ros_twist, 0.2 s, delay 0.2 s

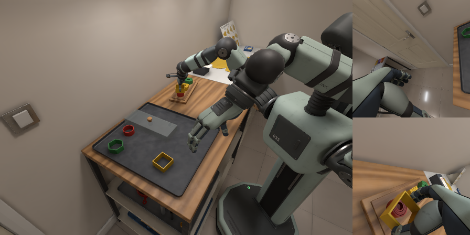R 316 -664 960, 1 0 -100, -39 -92 0, 56, tips 13 3 105, 20 72 105, 5 72 105, -8 36 47. L 519 40 1224, 0 0 -100, -100 0 0, 81, tips 13 10 103, 18 -89 104, 3 -89 105, -11 -90 102. Base. Camera 706 310 1547, -27 -73 -63, -94 35 0

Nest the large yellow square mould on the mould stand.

right_twist: {linear: {x: -0.122, y: -0.162, z: -0.016}, angular: {x: 0.02, y: 0.00, z: -0.51}}
right_gripper: {position: 0.041}
right_thumb: {thumb_x: 0.000, thumb_y: 0.000, thumb_z: 0.000}
right_index: {index_x: 0.000, index_y: 0.000, index_z: 0.000}
right_middle: {middle_x: 0.000, middle_y: 0.000, middle_z: 0.000}
right_ring: {ring_x: 0.000, ring_y: 0.000, ring_z: 0.000}
left_twist: {linear: {x: 0.000, y: 0.000, z: 0.000}, angular: {x: 0.00, y: 0.00, z: 0.00}}
left_gripper: {position: 0.081}
left_thumb: {thumb_x: 0.000, thumb_y: 0.000, thumb_z: 0.000}
left_index: {index_x: 0.000, index_y: 0.000, index_z: 0.000}
left_middle: {middle_x: 0.000, middle_y: 0.000, middle_z: 0.000}
left_ring: {ring_x: 0.000, ring_y: 0.000, ring_z: 0.000}
cmd_vel: {linear: {x: 0.000, y: 0.000}, angular: {z: 0.00}}
